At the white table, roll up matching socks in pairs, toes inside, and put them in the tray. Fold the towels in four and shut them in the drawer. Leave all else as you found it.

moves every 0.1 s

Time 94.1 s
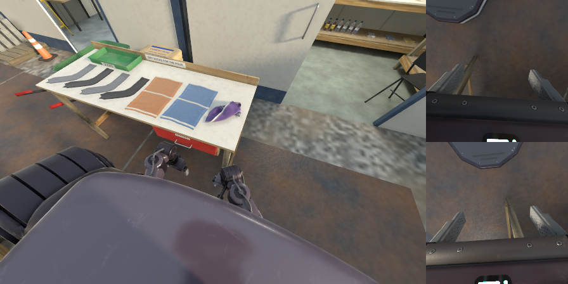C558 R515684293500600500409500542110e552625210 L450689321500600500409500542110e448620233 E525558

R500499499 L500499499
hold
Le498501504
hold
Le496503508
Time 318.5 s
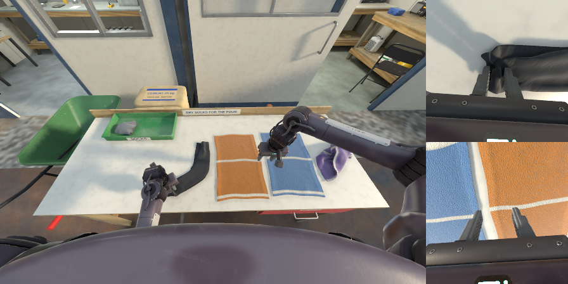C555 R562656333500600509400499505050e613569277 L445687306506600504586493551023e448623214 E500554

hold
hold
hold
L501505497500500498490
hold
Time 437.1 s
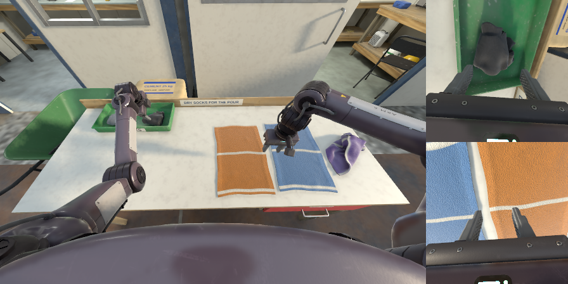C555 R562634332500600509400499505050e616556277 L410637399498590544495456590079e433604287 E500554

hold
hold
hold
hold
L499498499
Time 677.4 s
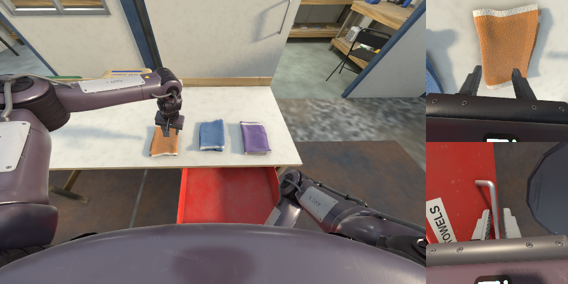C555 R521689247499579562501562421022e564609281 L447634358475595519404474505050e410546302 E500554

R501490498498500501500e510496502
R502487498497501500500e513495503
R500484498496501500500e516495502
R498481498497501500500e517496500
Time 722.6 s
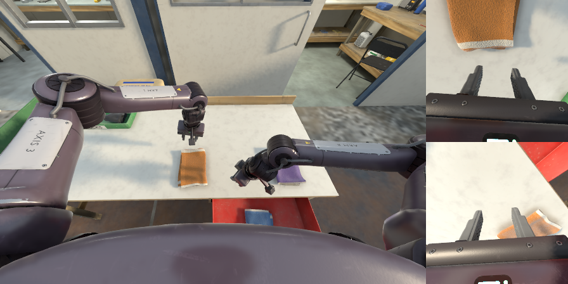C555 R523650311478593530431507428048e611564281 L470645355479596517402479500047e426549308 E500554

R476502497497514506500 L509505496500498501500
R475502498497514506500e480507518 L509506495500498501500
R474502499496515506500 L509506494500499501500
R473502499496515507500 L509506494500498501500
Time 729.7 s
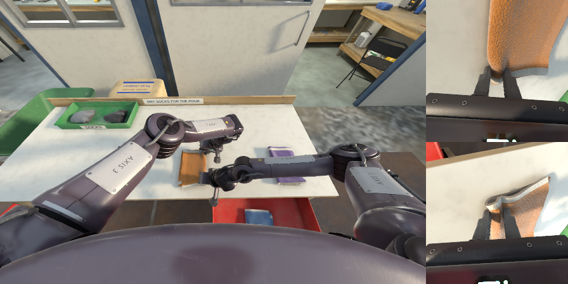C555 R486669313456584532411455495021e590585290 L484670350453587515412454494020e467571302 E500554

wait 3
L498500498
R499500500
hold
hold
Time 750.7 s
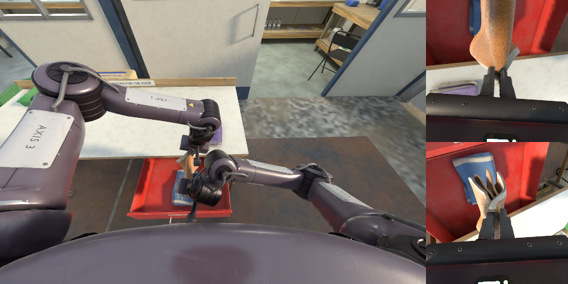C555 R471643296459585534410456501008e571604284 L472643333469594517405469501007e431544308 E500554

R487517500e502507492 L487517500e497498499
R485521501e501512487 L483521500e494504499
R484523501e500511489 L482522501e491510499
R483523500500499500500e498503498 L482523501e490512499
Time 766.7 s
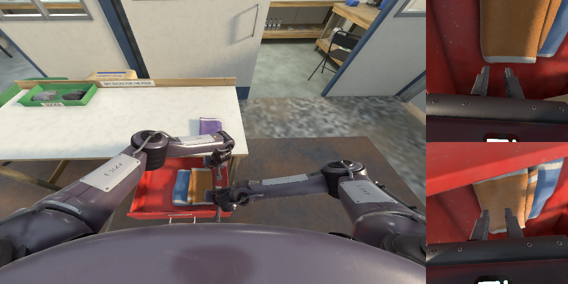C555 R493687300468588534406466499026e589595283 L493687338473595517404473499025e453583301 E500554

R497469499e506494501 L496469499500500497500
R494466500e503496501 L494466499500500497500
R494468499e501497502 L494467499500500497500
R495473499 L495473499500500497500
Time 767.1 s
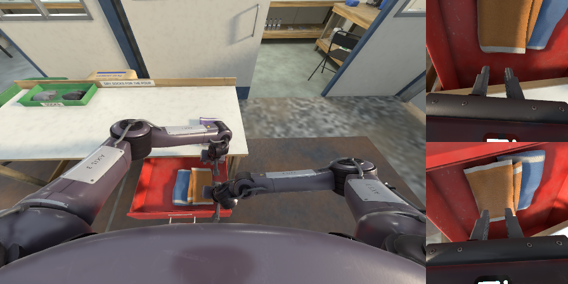C555 R492673300467588534406466499026e592593283 L491673338478596518403477500025e443576305 E500554

R497481499 L497481499
R498490499 L498490499499500499500
L499496499
L499499499500500500500
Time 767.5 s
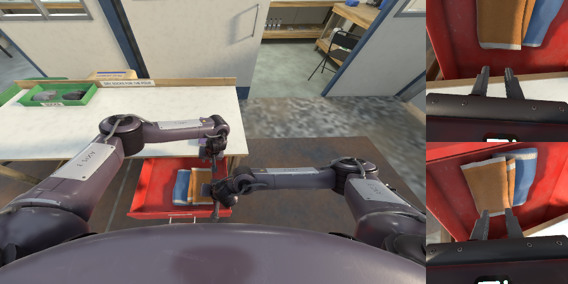C555 R491668300468588534406466499026e592593284 L491668338480596517402480500025e440574306 E500554

hold
hold
B500505500
B501515500
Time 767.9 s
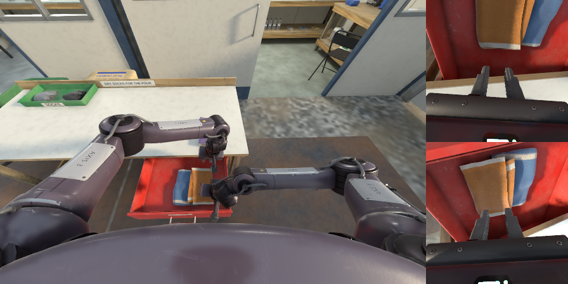C555 R490668300467588534406465499026e591593284 L490668338479596517402479500025e439574306 E500554

B502526500
B502536500
B502544501
B502551501
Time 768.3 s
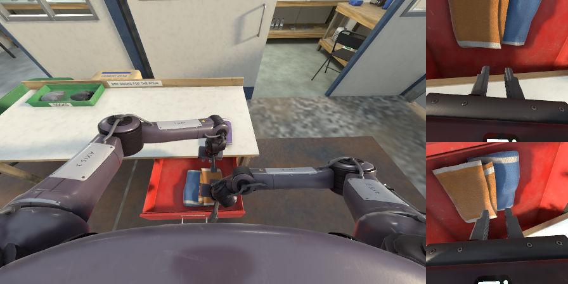C555 R490668300468588534406466499026e593593283 L490668338480596517402479500025e441574306 E500554

B503557500
B503561500
B503563500
B503563501
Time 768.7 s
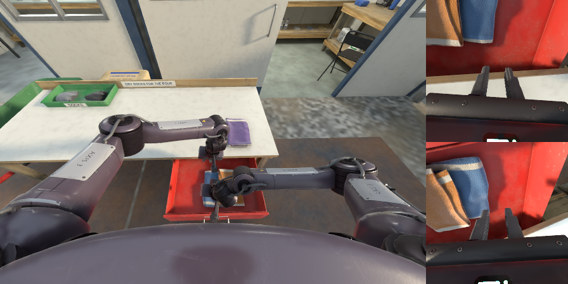C555 R491668300468588534406466499026e595593283 L490668338480596517402479500025e443574305 E500554

B504562501
B503560501
B503556500
B502549500
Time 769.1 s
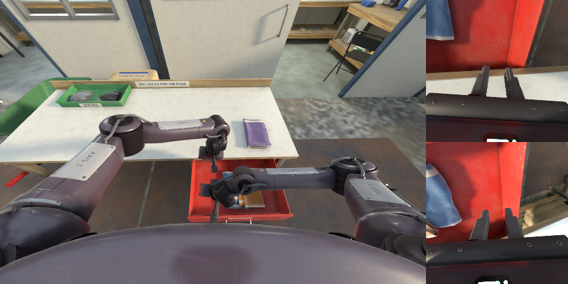C555 R491668300468588534406466499026e595593283 L491668338480596517402480500025e443574305 E500554

B502541500
B501532500
B501523500
L503499499 B501512500
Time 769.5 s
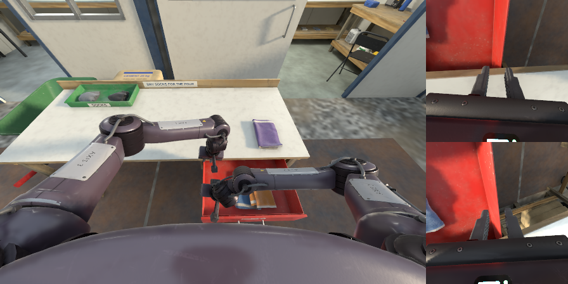C555 R492668300468588534406466499026e594593283 L491668338480596517402480500025e442574306 E500554

hold
hold
hold
hold
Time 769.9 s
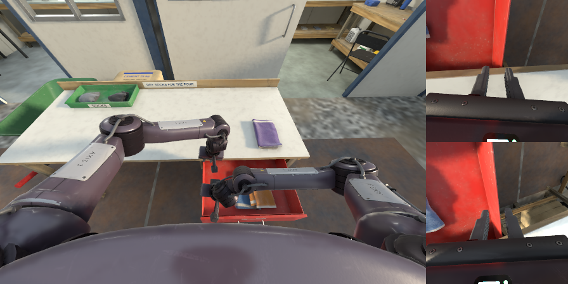C555 R491668300467588534406466499026e591593283 L490668338480596517402479500025e439574306 E500554

hold
R503499500500500499520 L495499497500500499520
R511499501499500498500 L492498495500500498500e489494501
R521498503497499497500 L486498492500500497500e481489502
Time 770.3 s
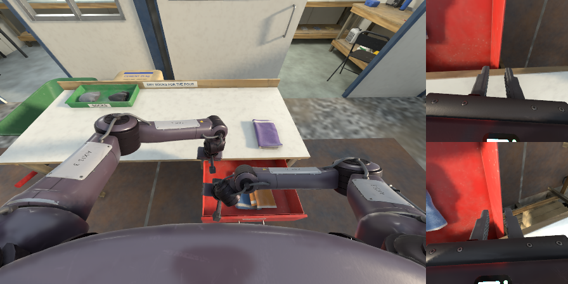C555 R495668301469589533405468499033e593592283 L489668336482597517402481500025e437573306 E500554

R529497504496499496500 L480497489500500496500
R537497505496499495500 L474497485500500495500
R541497506496499494500e521482494 L470496484501500494500
R543496507495499493500e519480495 L469497483500500493500
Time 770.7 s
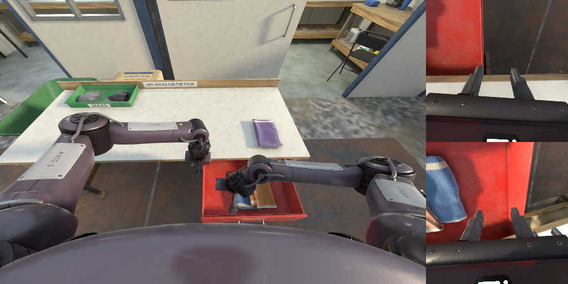C555 R511666304476593526403475500046e602586280 L477666330489598518401489500045e420570304 E500554

R544496507495499493500e517481493 L470497483500500493500
R543497508495499493500e515483493 L473497481500500494500
R540498510495499492500e511486496 L478498479500500494500e461502478
R534500514495500492500e503490503 L489500475500500493500e469504478
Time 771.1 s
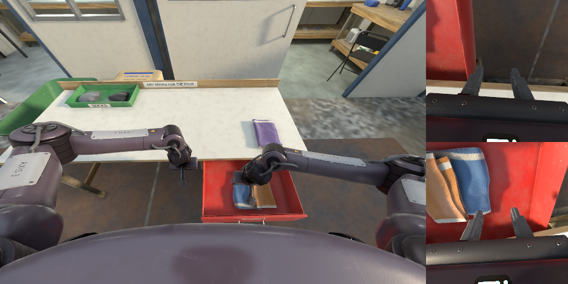C555 R530665308486597519401486500046e609578277 L466665322499598518400499500045e401570295 E500554

R527503519496500492500 L499503470500500493500
R521505524497500491500 L508505466501500493500
R517506526497500490500 L516506463501500493500
R514506526497500491500 L521506462501500493500
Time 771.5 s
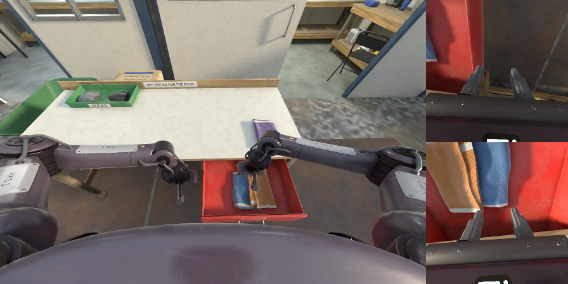C555 R539668319499599513400499500046e606577282 L471668307510598519401510500045e394573288 E500554

R511506525498500491500 L524506464500500493500e503512496
R507507520499500492500 L528508470500500494500e511513503
R502509515499500493500 L533509477501500495500e519516508
R497510510499500494500 L537510485500500497500
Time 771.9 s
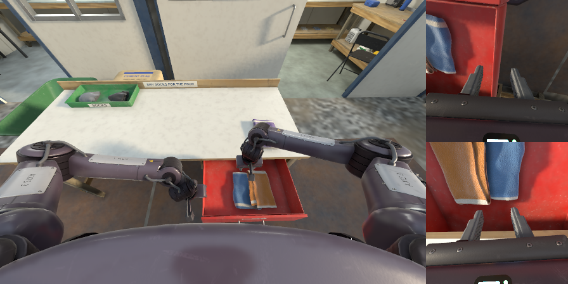C555 R541671327510599511401511500046e598578289 L484671295518596519402518500045e398579289 E500554

R493510506499500496500 L540510492500500497500
R491511503500500496500 L543511495e533525507
R490511502500500496500 L543511496500500498500e532533497
R489511502500500496500 L544510496500500498500e529538487
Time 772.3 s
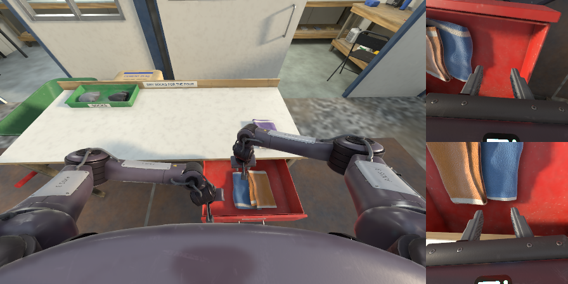C555 R537677329516598510401517500046e589581293 L503677293521596519402521500045e412591291 E500554

R489511502500500496500 L543511496500500498500e529536484
R489510501500500497500 L542511497501500497500e531525490
R490510502500500497500 L541510497e533515498
R491509502500500497500 L537508498500500498500e532508501
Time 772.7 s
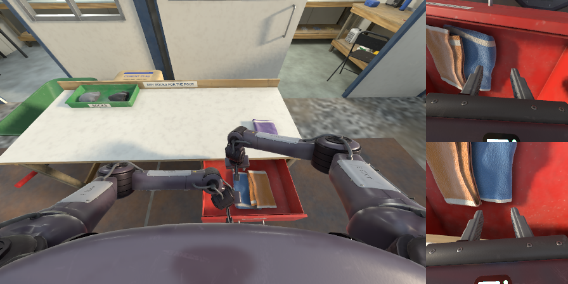C555 R533682331522597509402522500046e580584296 L522682292524595519403524500045e427603286 E500554

R492508501500500497500 L532507498500500498500e527505501
R495505500500500498500 L522505498
R496502500500500499500 L513503498
L506501498
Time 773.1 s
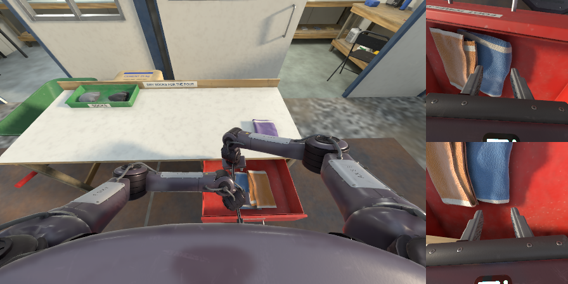C555 R531684331524597509403524500046e575586297 L531684292525595519403525500045e436605286 E500554

R499500499 L501500499500500499500
hold
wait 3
L500500499
hold
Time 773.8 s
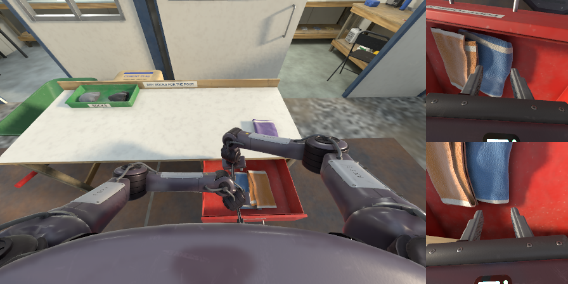C555 R531684331524597509403524500046e575586297 L531684292526595519403526500045e436605286 E500554

R500499499
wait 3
R499502499 L499503499
R499507498500500499500 L499507499
R500513498 L498512499
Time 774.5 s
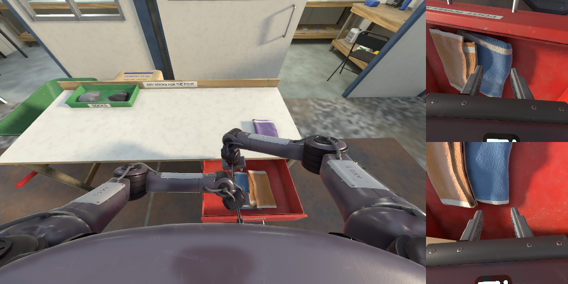C555 R531686331525597509403525500046e574586297 L531686292525595519403526499045e436605286 E500554

R499517499 L497516500
R499519499 L497519499500500499500
R499518499500500499500 L497518499e500499501
R500514499 L497514499
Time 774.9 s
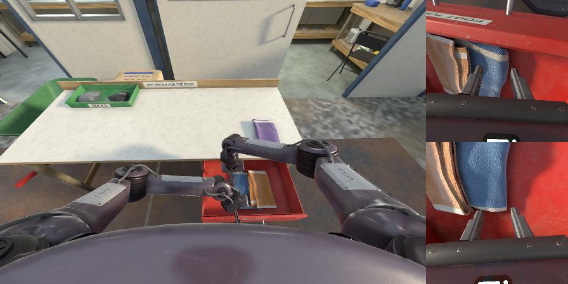C555 R531694331526596508403526500046e570590296 L530694291526595519404527500045e436606285 E500554

R499508499 L499508500
R500504499 L500504499500501499500
hold
L499499499
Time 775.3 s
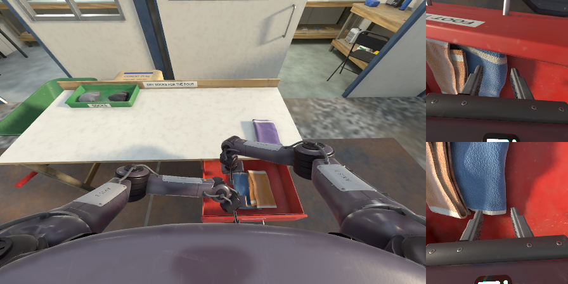C555 R531697331526596508403526500046e569591295 L530696292527594519404528500045e436606285 E500554

hold
R499499499
R499500499 L499501499
R500502499 L499502499
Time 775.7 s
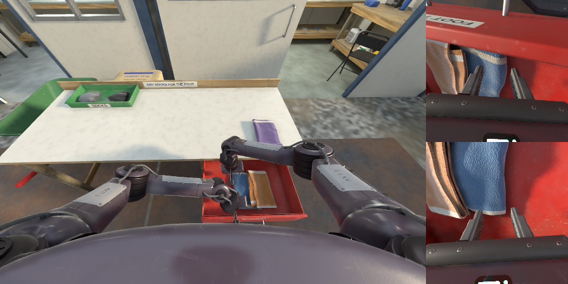C555 R531697331526596508403526500046e569591295 L529697291527594519404528500045e436606285 E500554

R500503499 L499504499
R499504499 L500504499
R499504499 L500504499
R500504499 L500505499
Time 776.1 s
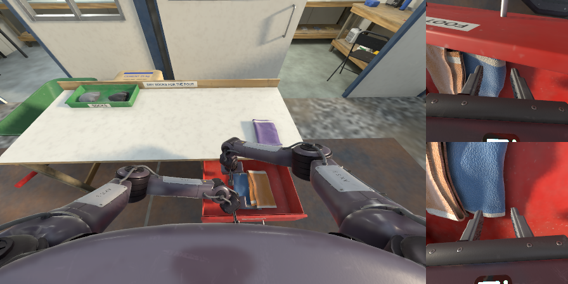C555 R531699331526596508403526500046e568592295 L529699291527594519404527500045e437606285 E500554

R500505499 L500505499
R500505499 L500504500
R499504499 L499504500
R499504499 L499505499
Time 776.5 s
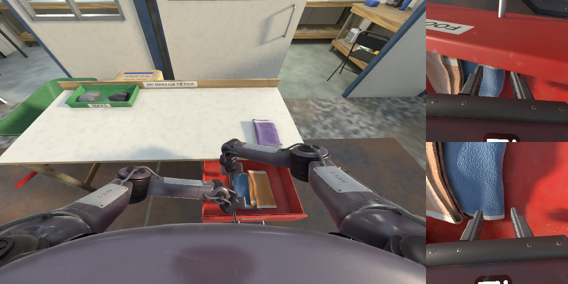C555 R530701331526596508403526500046e567593295 L529701292527594519404528500045e437607284 E500554

R500505499 L499505499
R500505499 L500505499
R500504500 L500505499500499500500
R499504500 L499504499
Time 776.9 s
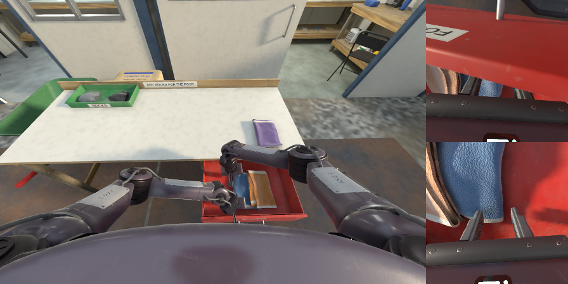C555 R531704331526596508403526500046e566594294 L529704291527594519404527500045e438608284 E500554

R500504499e495499501 L499505499
R500504499 L499505499
R499504500 L500504499
R499505499 L500504500
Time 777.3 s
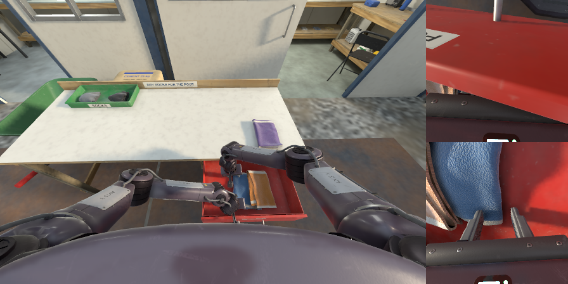C555 R530706331526596508403526500046e564594294 L529706291527594519404528499045e439608283 E500554

R500505499 L499505500
R500504499 L499505499
R500503499 L500504499e504499502
R500503499 L500503499
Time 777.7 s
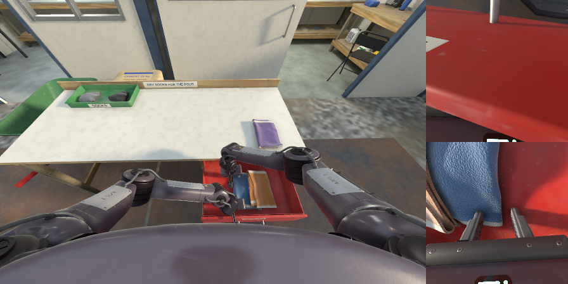C555 R531708331526596508403526500046e563595294 L529708292527594519404528500046e440608283 E500554

hold
hold
R500499499 L500499499
hold
hold
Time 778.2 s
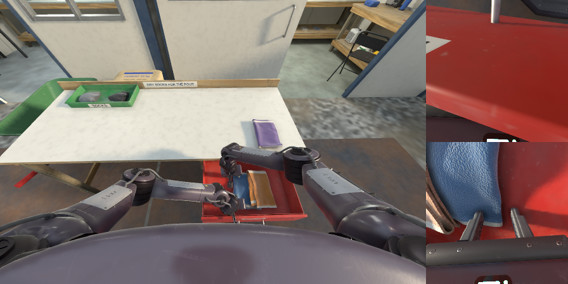C555 R531708331526596508403526500046e563595294 L529708291527594519404528499045e440608283 E500554

hold
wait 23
R501499499501499499489 L501500500501500499489
R502499499501499497500 L502499500501500497500
R503498499500500496500 L502499499500500496500
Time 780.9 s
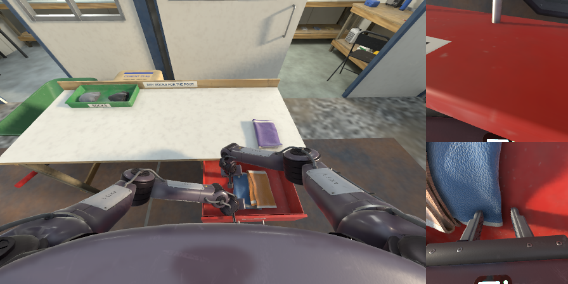C555 R531708331528596509404528499046e563595294 L530708292529594520404530500045e439608283 E500554

R502498498500500496500 L501499499500500496500
L501499499500500497500
hold
hold
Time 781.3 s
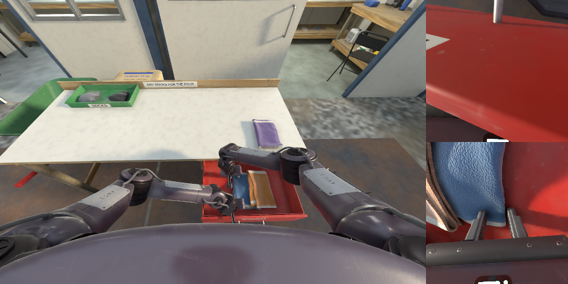C555 R532708331531595509405531499035e561596294 L531708292533592519406533500035e438608283 E500554

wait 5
R500500499
hold
hold
hold
R500499500500501497492 L501500499500501498492
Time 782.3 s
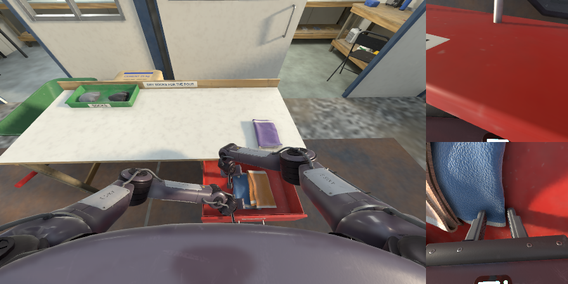C555 R532708331531595509405531499035e561596294 L531708292533592519406533499035e438608283 E500554

R501499500500501495500 L502499499500501495500
R502499499500501495500 L501499500500500494500
R502498499500500495500 L501499500500500494500
R501498500500500497500
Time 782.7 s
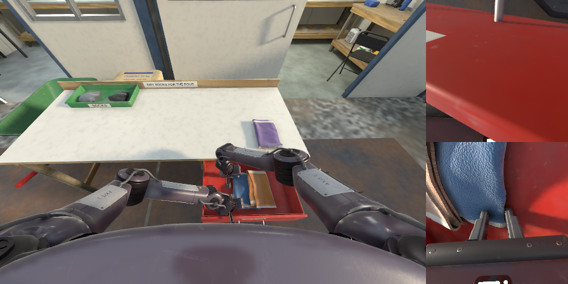C555 R533708331538592509408538500027e555597293 L531707292540590519409541500027e435608283 E500554

hold
hold
hold
hold
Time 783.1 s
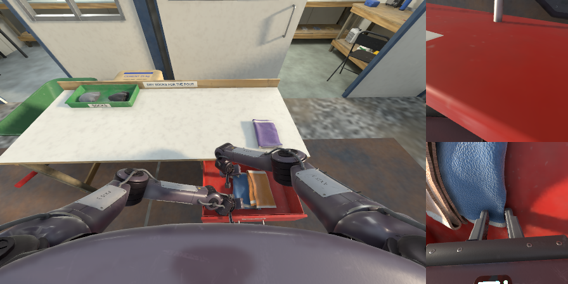C555 R533708331539592509408539500027e554597293 L531707292541589519409541500027e435608283 E500554

hold
R500500499500500498492 L501499499501500497493
R501500499500500495500 L501499499501500495500
R501499498500499494500 L501500498500499494493
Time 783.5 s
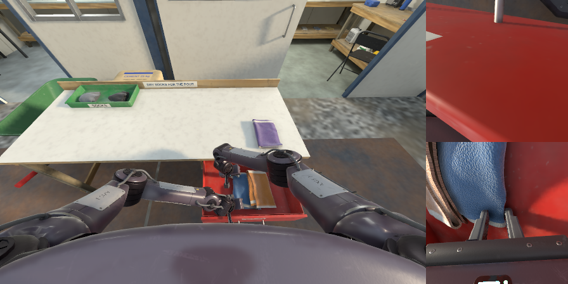C555 R533708331543590509410543500027e551597293 L532707292545587520411546500027e434608283 E500554

R501498498500499495500 L501500498500499495500
R501499498501500497504 L500499499500500497500
hold
R501500499500500500500
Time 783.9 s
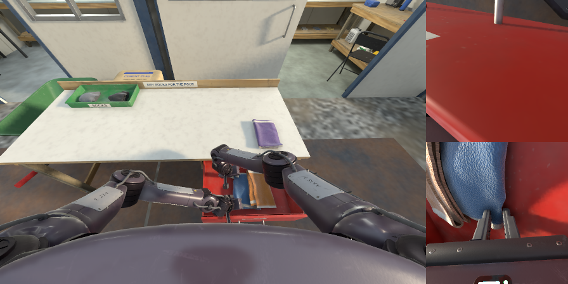C555 R533708331546588509411547500020e548598292 L532707291548585519413549500020e432608282 E500554

hold
R500499499 L500500500
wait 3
R500499499500500500490 L500500499500500500490
R500499499500500500490 L500500499500500500490
R500499499500500500490 L500499499500500500490
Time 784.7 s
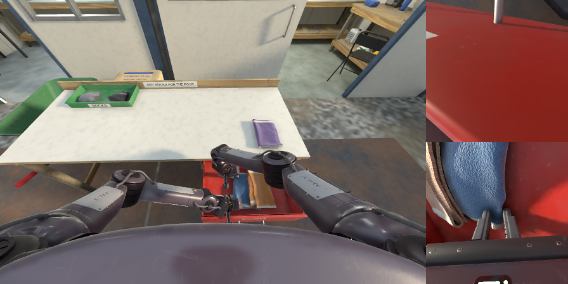C555 R533708331546588509412547500018e548598292 L532707291548585519413549500019e432608282 E500554

hold
R500499499500500500494 L500500500501500500493
R500500499500500500494 L499501500500500500493
R500500499 L499501499500500500493
